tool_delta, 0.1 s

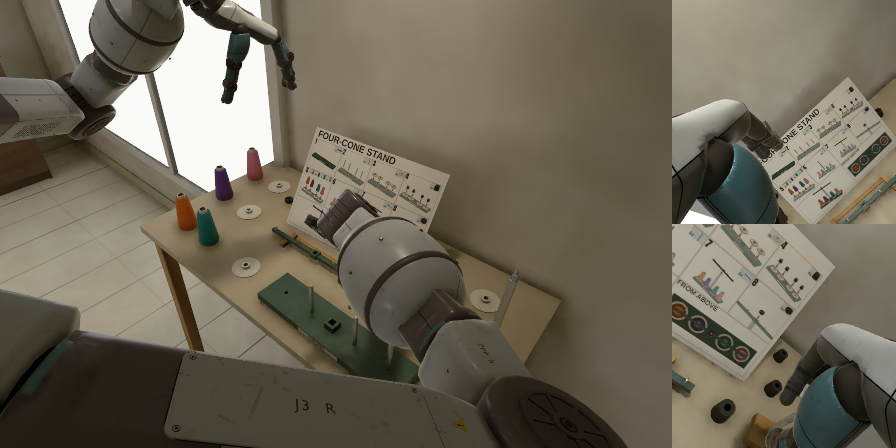R 126 636 649, 16 99 -3, 67 -9 74, 15, tips 21 33 153, 23 83 155, 9 54 92. L -151 308 846, 0 100 0, -79 0 -61, 119, tips 21 14 152, 30 -130 154, 6 -130 154. Base. Camera 789, 1 61 79, 100 -1 0

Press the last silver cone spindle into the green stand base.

R466531512499500500500t500501500i500500500m500500500 L500500500500500500500 B500500500
